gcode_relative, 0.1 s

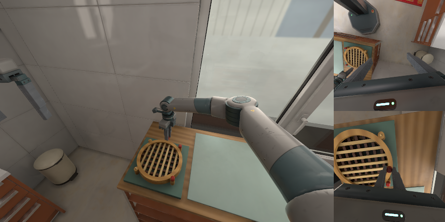R 693 -49 120, -1 0 -100, 82 -57 0, 21. L 475 426 499, 0 0 -100, 0 100 0, 128. Base. Camera 144 -4 739, 80 -6 -59, -7 -100 0

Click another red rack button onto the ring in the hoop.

T1 G91 G1 X3.7 Y22.7 Z0.4 A0.0 B0.0 C0.0 S0.0
